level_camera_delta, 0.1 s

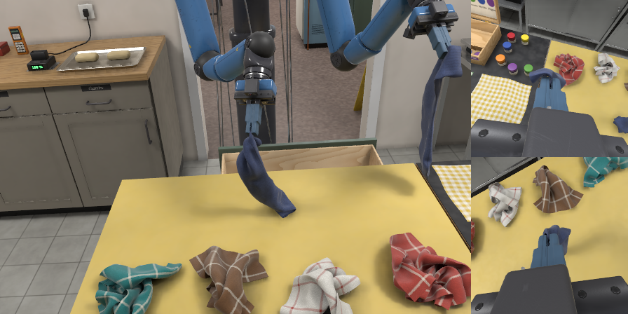R 4 504 903, -15 69 -71, -96 8 28, 3. L 465 362 966, 6 53 -85, -100 0 -8, 3. Base. Camera 1547, -4 54 84, 100 7 0

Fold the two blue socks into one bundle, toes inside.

R473529493509492497497 L500500500500500500497 B500500500
